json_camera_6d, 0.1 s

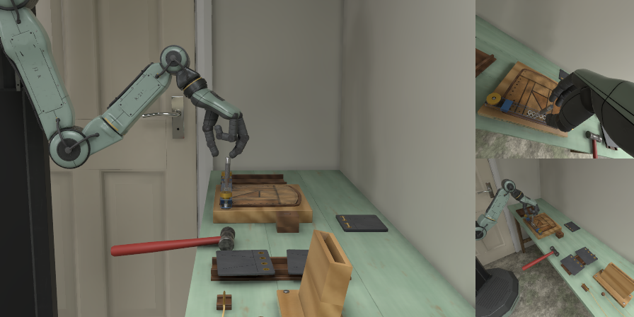R -35 -21 1551, 0 99 16, 98 3 -19, 29, tips 19 32 148, 31 80 150, 8 80 150, -13 48 80. Base. Camera 1210, 0 -99 -16
{"arm": {"position": [-0.035, -0.021, 1.551], "rotation": [0.197, -0.157, 0.968, 0.980, 0.034, -0.194], "gripper": 0.029, "thumb": [0.019, 0.032, 0.148], "index": [0.031, 0.080, 0.150], "middle": [0.008, 0.080, 0.150], "ring": [-0.013, 0.048, 0.080]}, "base": [0.000, 0.000, 0.000]}

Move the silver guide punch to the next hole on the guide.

{"arm": {"position": [-0.031, 0.004, 1.559], "rotation": [0.197, -0.158, 0.968, 0.980, 0.033, -0.194], "gripper": 0.026, "thumb": [0.019, 0.034, 0.148], "index": [0.031, 0.078, 0.150], "middle": [0.008, 0.077, 0.150], "ring": [-0.013, 0.048, 0.080]}, "base": [0.000, 0.000, 0.000]}
